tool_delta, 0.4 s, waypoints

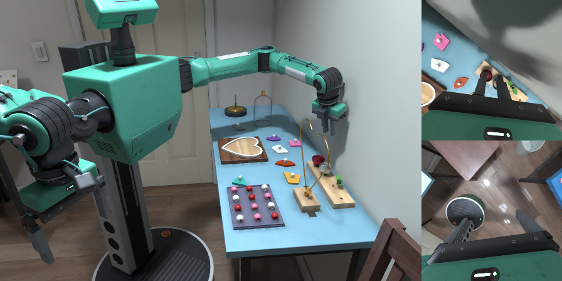R -256 371 392, 0 100 0, -49 0 -87, 110. L 419 478 982, 22 97 15, 54 1 -84, 23. Base. Camera 654, -2 45 89, 100 5 0

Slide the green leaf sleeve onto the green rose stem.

R500501499 L425607558499500500500 B500500500
